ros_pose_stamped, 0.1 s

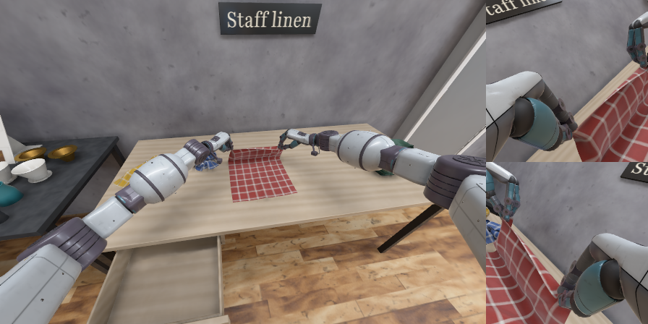R 940 -354 919, 42 37 -82, 62 55 57, 0, tips 22 51 153, 30 65 155, 6 61 153. L 934 -43 939, 47 -32 -82, -68 47 -57, 0, tips 20 -60 151, 33 -67 156, 6 -58 152. Base. Head -9 40. Camera 198 -13 1456, 76 -11 -64, -15 -99 0
right_pose: {position: {x: 0.9403, y: -0.3536, z: 0.9191}, orientation: {x: 0.390, y: 0.872, z: 0.270, w: 0.122}}
right_gripper: {position: 0.0000}
right_thumb: {thumb_x: 0.0219, thumb_y: 0.0512, thumb_z: 0.1533}
right_index: {index_x: 0.0301, index_y: 0.0646, index_z: 0.1553}
right_middle: {middle_x: 0.0063, middle_y: 0.0610, middle_z: 0.1533}
left_pose: {position: {x: 0.9338, y: -0.0432, z: 0.9391}, orientation: {x: -0.443, y: 0.846, z: -0.262, w: 0.140}}
left_gripper: {position: 0.0000}
left_thumb: {thumb_x: 0.0200, thumb_y: -0.0598, thumb_z: 0.1511}
left_index: {index_x: 0.0326, index_y: -0.0674, index_z: 0.1563}
left_middle: {middle_x: 0.0058, middle_y: -0.0584, middle_z: 0.1516}
base: {forward: 0.0000, left: 0.0000, turn_left: 0.000}
head: {pan: -0.149, tilt: 0.698}

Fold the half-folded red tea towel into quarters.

right_pose: {position: {x: 0.9129, y: -0.3544, z: 0.9151}, orientation: {x: 0.390, y: 0.872, z: 0.271, w: 0.121}}
right_thumb: {thumb_x: 0.0264, thumb_y: 0.0900, thumb_z: 0.1333}
right_index: {index_x: 0.0283, index_y: 0.0368, index_z: 0.1414}
right_middle: {middle_x: 0.0073, middle_y: 0.0496, middle_z: 0.1467}
left_pose: {position: {x: 0.9056, y: -0.0430, z: 0.9351}, orientation: {x: -0.442, y: 0.846, z: -0.262, w: 0.140}}
left_thumb: {thumb_x: 0.0263, thumb_y: -0.0915, thumb_z: 0.1337}
left_index: {index_x: 0.0278, index_y: -0.0360, index_z: 0.1413}
left_middle: {middle_x: 0.0068, middle_y: -0.0510, middle_z: 0.1475}
base: {forward: -0.0001, left: 0.0001, turn_left: 0.000}
head: {pan: -0.147, tilt: 0.695}
